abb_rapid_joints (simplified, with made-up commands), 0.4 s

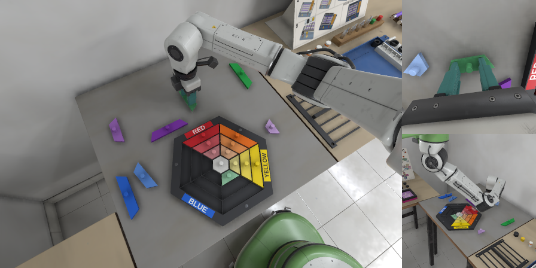R joints 61 48 -80 81 -133 92 119, 803 -102 24, 0 0 -100, -97 23 0, 38. Torso joints 530. Base. Head -45 66. Camera 484 153 608, 29 -29 -91, -71 -71 0
MoveAbsJ [61.3,47.7,-80.2,81.4,-133.2,91.6,119.3], v10, fine, tool0;
g_MoveTo 37.7;
Set_torso [530.0];
Set_base [0.0,0.0,0.0];
Set_head [-45.0,66.0];

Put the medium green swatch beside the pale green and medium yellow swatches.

MoveAbsJ [61.4,47.7,-80.2,81.5,-133.2,91.6,119.2], v10, fine, tool0;
g_MoveTo 1.8;
Set_base [0.2,-0.1,0.0];
